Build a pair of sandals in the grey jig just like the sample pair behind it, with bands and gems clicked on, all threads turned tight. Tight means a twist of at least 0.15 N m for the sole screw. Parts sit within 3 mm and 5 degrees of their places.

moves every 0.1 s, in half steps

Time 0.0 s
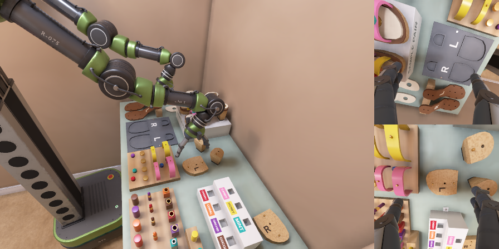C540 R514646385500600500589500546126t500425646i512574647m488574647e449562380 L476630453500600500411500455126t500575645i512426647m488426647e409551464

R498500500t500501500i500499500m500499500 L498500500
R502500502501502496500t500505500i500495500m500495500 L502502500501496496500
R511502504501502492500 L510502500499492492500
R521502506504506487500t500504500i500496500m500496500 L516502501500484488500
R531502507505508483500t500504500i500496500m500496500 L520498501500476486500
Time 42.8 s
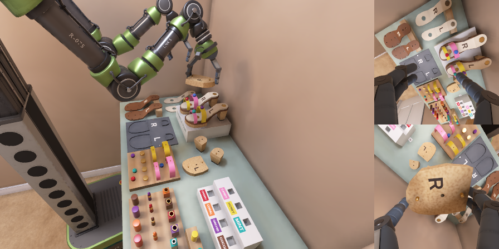C540 R520579430500600500407500536106t500439646i512562647m488562647e447570389 L492580488500600500597500476074t500546645i512455647m488455647e404570471

B500521506
B501510503
hold
hold
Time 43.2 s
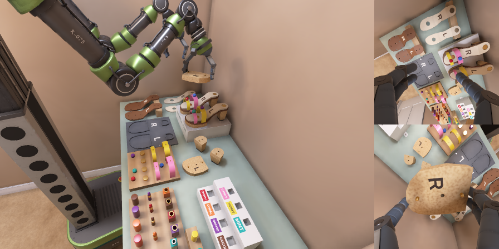C540 R517579437500600500406500535106t500439646i512562647m488562647e444570395 L488579494500600500597499477074t500546645i512455647m488455647e401570476

hold
hold
hold
hold
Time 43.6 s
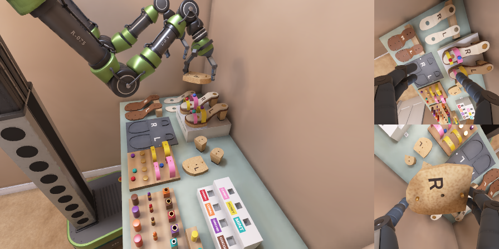C540 R517579436500600500406500535106t500439646i512562647m488562647e445570395 L489579493500600500597500477074t500546645i512455647m488455647e401570476

hold
hold
R491514504501510496500
R479530514501522492500
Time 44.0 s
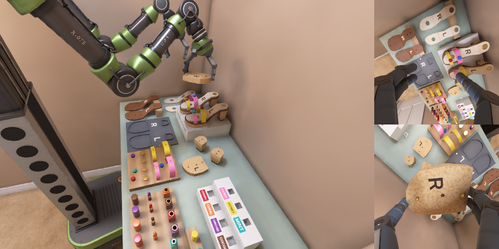C540 R517580436500600500407500536106t500439646i512562647m488562647e444570395 L489579493500600500597500477074t500546645i512455647m488455647e401570476

R467550526502536488500
R461562533505544485500
R466562538509542483500
R477556538511534484500
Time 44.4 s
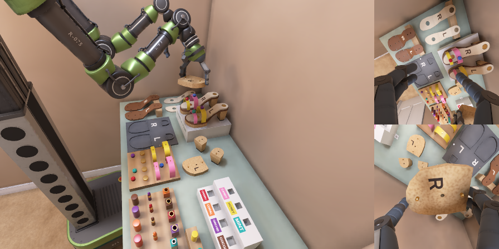C540 R512588441508600502416506555106t500439646i512562647m488562647e439572395 L489579494500600500597500477074t500546645i512455647m488455647e401570476

R479552537511528486500
R475554536512530488500
R460568541516538493500
R446584547521550496500
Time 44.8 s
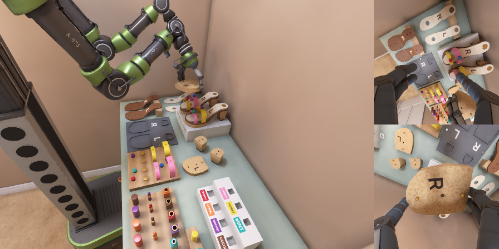C540 R509597447516599506428507569106t500439646i512562647m488562647e434573395 L489579493500600500597500477074t500546645i512455647m488455647e401570476

R435598555527558499500
R430604558530564502500
R425606561534568504500
R425606563537570507500
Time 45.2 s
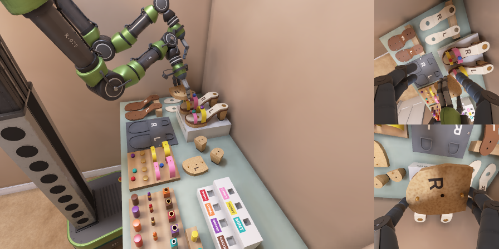C540 R499613457519597516454495589106t500439646i512562647m488562647e430575395 L489579493500600500597500477074t500546645i512455647m488455647e401570476

R421604562539576509500
R418602560540580514500
R410600548535588519500
R402600536530592524500
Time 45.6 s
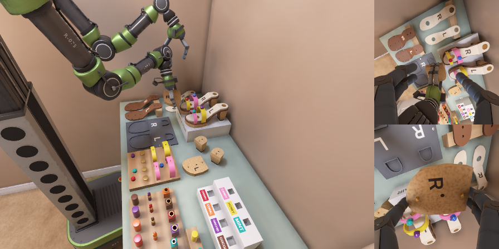C540 R486630467523594527496473596106t500439646i512562647m488562647e427575396 L489579493500600500597500477074t500546645i512455647m488455647e401570476

R394596521521596526500
R389594506513598529500
R387590495505596529500
R386588489498594530500
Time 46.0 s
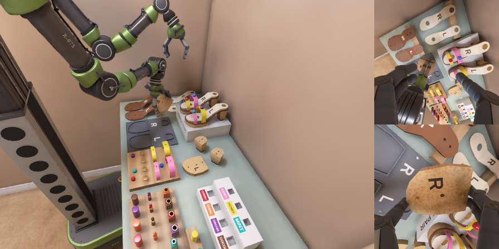C540 R469645470523594523549468581106t500439646i512562647m488562647e425576395 L489579494500600500597500477074t500546645i512455647m488455647e401570476

R393580486493586525500
R402570481490576522500
R409556467482560521500
R414544451476546520500
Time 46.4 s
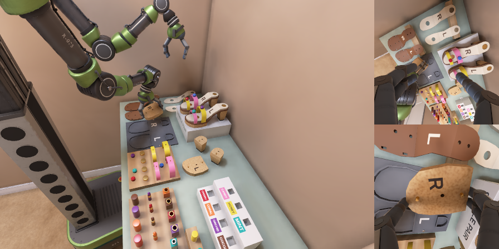C540 R452657467518598509583480553106t500439646i512562647m488562647e422576395 L489579494500600500597500477074t500546645i512455647m488455647e401570476

R419534442470532521500
R426530441468526518500
R435532455475524514500
R445536469482526507500
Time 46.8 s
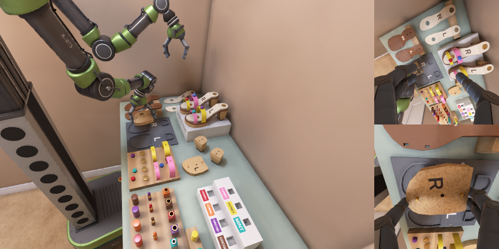C540 R440662458508599490592497539106t500439646i512562647m488562647e421576395 L489579493500600500597500477074t500546645i512455647m488455647e401570476

R457536482489522504500
R470534488494516501500
R483522495496508501500
hold
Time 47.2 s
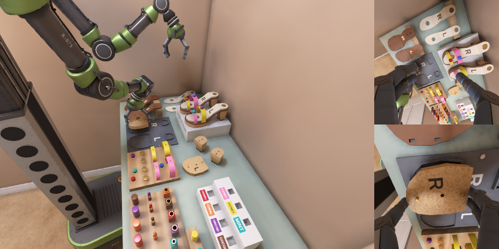C540 R434667455505599484595500530106t500439646i512562647m488562647e420576396 L489579494500600500597500477074t500546645i512455647m488455647e401570476

R496504499
hold
hold
R498512500502502498500
R496522499
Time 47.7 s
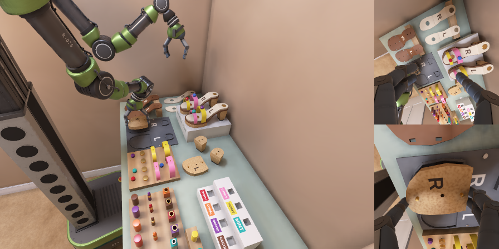C540 R434668455505599484596500529106t500439646i512562647m488562647e420576397 L489579494500600500597500477074t500546645i512455647m488455647e401570476

R496530499
R496532499
R498528500i500481502
R498524498
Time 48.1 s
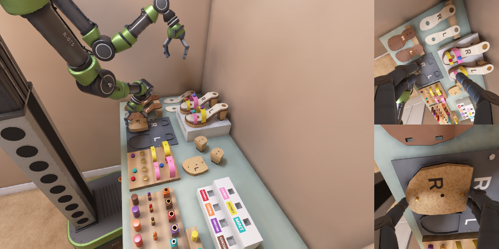C540 R434673455505599484596499529106t500439646i512563647m488562647e421575399 L489579494500600500597500477074t500546645i512455647m488455647e401570476

hold
hold
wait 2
R498504500t500513502i500490502m500488502
Rt500500501i500500501m500500501
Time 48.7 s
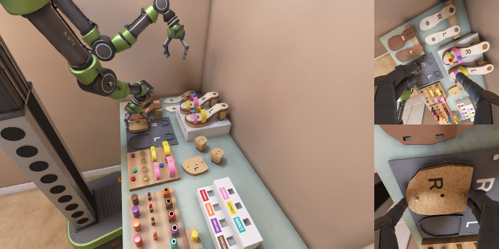C540 R434674455505599484596499529108t500438646i512563647m488563647e422574400 L489579493500600500597500477074t500546645i512455647m488455647e401570476

Rt500499500i500502500m500501500
Rt500498500i500502500m500502500
Rt500497500i500503500m500503500
Rt500497500i500503500m500503500
Ri500503500m500501500
Ri500501500
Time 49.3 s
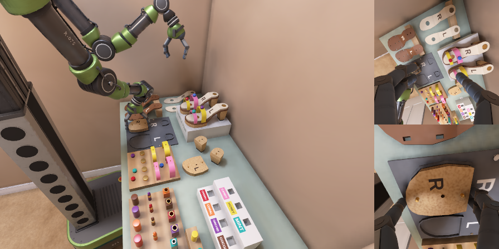C540 R433675455505599484596499529117t500434646i512569647m488567647e422574400 L489579494500600500597500477074t500546645i512455647m488455647e401570476

R498492500t500497500i500499500
R498476502m500501500
R500460502
R506446501500504498500i500501500
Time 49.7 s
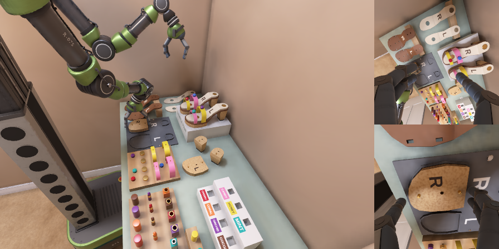C540 R434670456505599485596499529120t500431646i512567647m488568647e421575398 L489579494500600500597500477074t500546645i512455647m488455647e401570476

R525444488502510498500
R554448472503522496500
R584462453505532497500t500504500i500496500m500496500
R607476441507540495500i500496500
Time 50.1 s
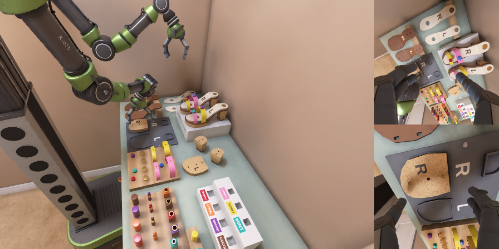C540 R443662451505599486599498517116t500433646i512566647m488566647e421578391 L489579494500600500597500477074t500546645i512455647m488455647e401570476

R618488433507542495500
R623496430507544495500t500503501i500499500m500498500
R623498430507546495500t500511502i500493501m500492501
R624500428507546495500t500503500i500499500m500498500
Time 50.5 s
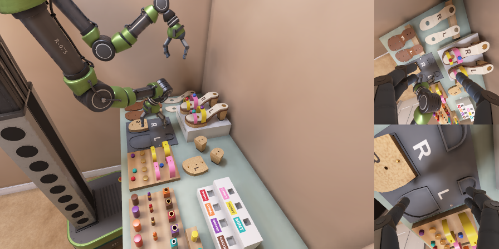C540 R462661441503599489600496492103t500440647i512561648m488560648e424579384 L489579493500600500597500477074t500546645i512455647m488455647e401570476

R620502425505548495500t500508501i500494501m500494501
R619502421505548495500t500494498i500503499m500504499
R616502416505550495500
R612500411507552497500
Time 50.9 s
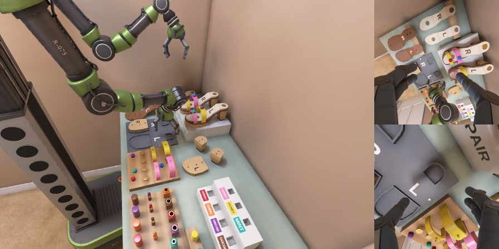C540 R482661428503600492594495465109t500437646i512563647m488563647e429579380 L489579493500600500597500477074t500546645i512455647m488455647e401570476

R607500406507554497500
R604500402507556497500t500499500
R597502394507556497500
R592502389507558497500
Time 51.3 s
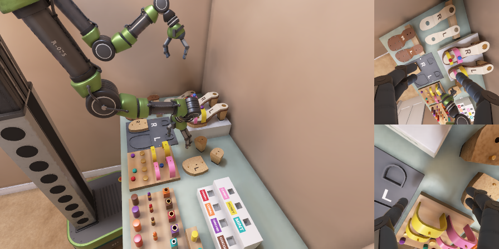C540 R498661413501600495578496438112t500435645i512564647m488564647e434578376 L489579493500600500597500477074t500546645i512455647m488455647e401570476

R589502386507560497500
R585502384506560499500
R578504389506558499500
R568508399504552501500
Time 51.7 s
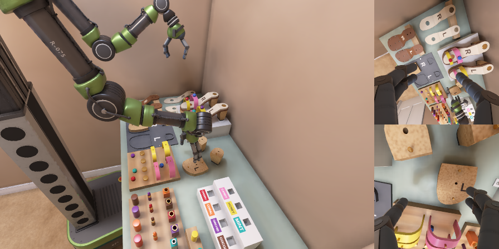C540 R512662395500600499554499416112t500435645i512564647m488564647e440576370 L489579493500600500597500477074t500546645i512455647m488455647e401570476

R553514423504540499500
R534520447502526500500
R517518473500514500500
hold
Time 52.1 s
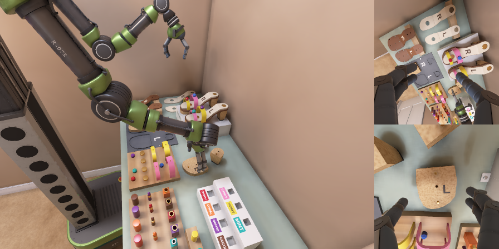C540 R518664386500600501541501409112t500435645i512564647m488564647e446574367 L489579493500600500597500477074t500546645i512455647m488455647e401570476

R501506496
hold
R498502500500500498500
hold
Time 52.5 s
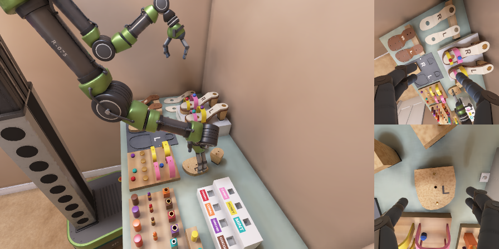C540 R518665386500600500540500408112t500435645i512564647m488564647e446574367 L489579493500600500597500477074t500546645i512455647m488455647e401570476

hold
R498516502
R500530502
R499548504
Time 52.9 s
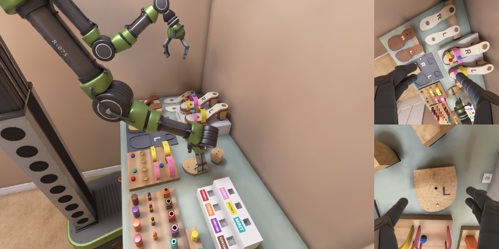C540 R518667386500600500540500408112t500435645i512564647m488564647e447574367 L489579493500600500597500477074t500546645i512455647m488455647e401570476

R502556502
R500550502
R498540500
hold
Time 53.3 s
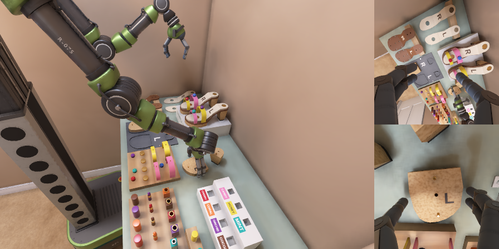C540 R519675386500600500540500408112t500435645i512564647m488564647e454570367 L489579493500600500597500477074t500546645i512455647m488455647e401570476

hold
R498504500
Rt500505500i500497500m500496500
Rt500513500i500489500m500488500
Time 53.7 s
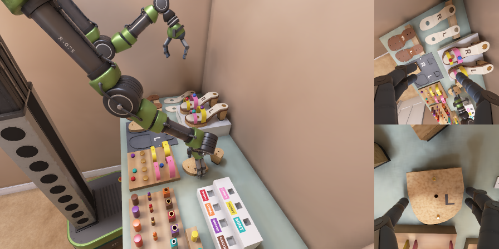C540 R518676386500600500540500408107t500438645i512562647m488561647e456570367 L489579493500600500597500477074t500546645i512455647m488455647e401570476

Ri500489500m500488500
Rt500505500i500489500m500490500
Ri500499500m500499500
Rt500512501i500494501m500494501
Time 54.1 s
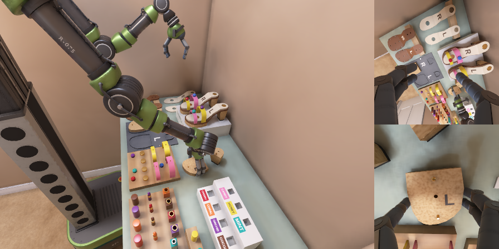C540 R519676386500600500540500408095t500443645i512556647m488554646e456569367 L489579493500600500597500477074t500546645i512455647m488455647e401570476

Rt500523500i500487501m500487501
Rt500529498i500480500m500480500
Ri500478501m500479500
Rt500527498i500476500m500477499
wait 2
R498484500
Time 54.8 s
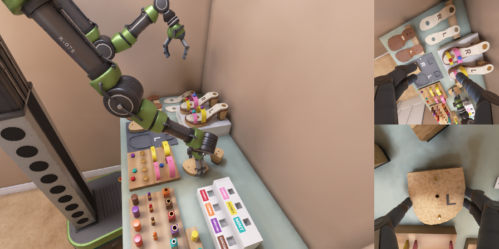C540 R519676386500600500540500408091t500447645i512556647m488554646e456569367 L489579493500600500597500477074t500546645i512455647m488455647e401570476

R498464502
R493430503
R485404505
R469386513500502500500
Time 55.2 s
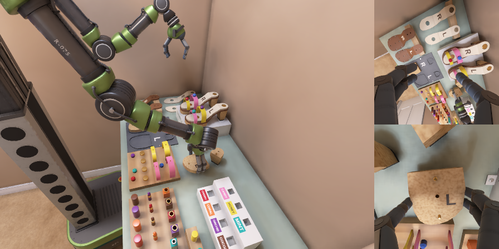C540 R518667387501600500540500408091t500447645i512556647m488554646e447574367 L489579493500600500597500477074t500546645i512455647m488455647e401570476

R451382523
R426396537500504502500
R403416549500504502500
R385446558500506502500
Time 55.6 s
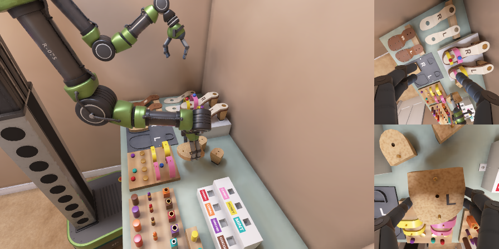C540 R509650392501600500539500408091t500447645i512556647m488554646e431579367 L489579493500600500597500477074t500546645i512455647m488455647e401570476

R376470564
R371488567500506500500
R369496567
R369500567502506500500
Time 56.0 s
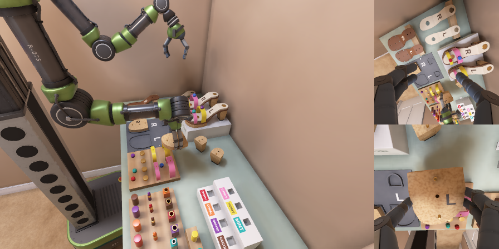C540 R489646402501600499536499407091t500447645i512556647m488554646e412582366 L489579493500600500597500477074t500546645i512455647m488455647e401570476

R369502567502506500500
R369502567502506500500
R369502567502506500500
R372508565502506500500
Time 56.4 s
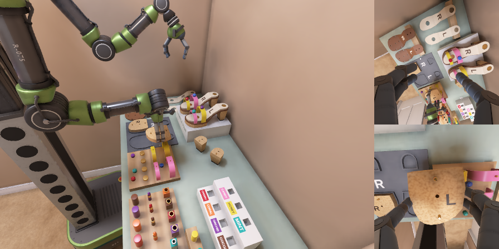C540 R469646413501600500533499406091t500447645i512556647m488554646e397581359 L489579493500600500597500477074t500546645i512455647m488455647e401570476

R374520564502506500500
R385546560502506500500
R399570552
R424592539
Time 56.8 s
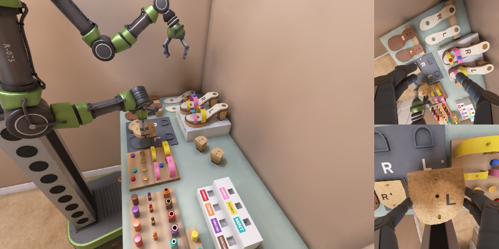C540 R450651423501600500530499405091t500447645i512556647m488554646e392579350 L489579493500600500597500477074t500546645i512455647m488455647e401570476

R446600526502502502500
R471590515
R487568506
R494540501
